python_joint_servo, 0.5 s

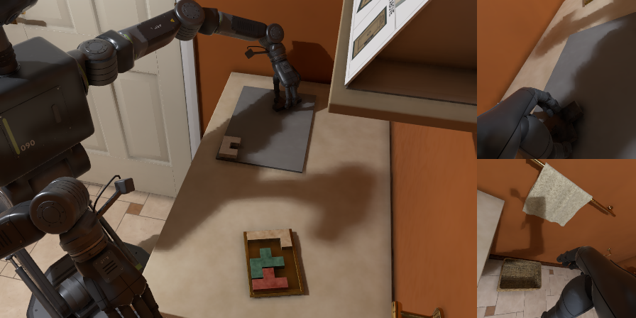R joints 90 29 -64 85 -124 91 -132, 597 -138 258, 0 0 -100, 100 0 0, 96, tips 15 -12 123, 21 106 124, 4 106 125, -13 107 122, -28 104 102. L joints 81 94 -112 43 159 -62 -91, 258 759 29, 3 -1 -100, -96 26 -3, 49, tips 15 -14 124, 24 -78 126, 6 -78 125, -10 -41 59, -21 -40 53. Torso joints 293. Base. Camera 984 -307 970, -48 54 -69, 75 66 0
right.servo_j([1.567, 0.511, -1.111, 1.487, -2.162, 1.589, -2.311])
right.gripper.move(0.096)
right.move_thumb(0.015, -0.012, 0.123)
right.move_index(0.021, 0.106, 0.124)
right.move_middle(0.004, 0.106, 0.125)
right.move_ring(-0.013, 0.107, 0.122)
right.move_little(-0.028, 0.104, 0.102)
left.servo_j([1.408, 1.644, -1.959, 0.742, 2.774, -1.086, -1.580])
left.gripper.move(0.049)
left.move_thumb(0.015, -0.014, 0.124)
left.move_index(0.024, -0.078, 0.126)
left.move_middle(0.006, -0.078, 0.125)
left.move_ring(-0.010, -0.041, 0.059)
left.move_little(-0.021, -0.040, 0.053)
torso.move(0.293)
base.move(0.000, 0.000, 0.000)

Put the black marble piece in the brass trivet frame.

right.servo_j([1.567, 0.511, -1.110, 1.487, -2.162, 1.588, -2.312])
left.servo_j([1.373, 1.789, -1.684, 1.189, 2.371, -0.860, -1.098])
left.gripper.move(0.034)
left.move_thumb(0.017, -0.046, 0.117)
left.move_index(0.023, -0.062, 0.123)
left.move_middle(0.006, -0.061, 0.121)
left.move_ring(-0.010, -0.042, 0.057)
left.move_little(-0.021, -0.041, 0.051)
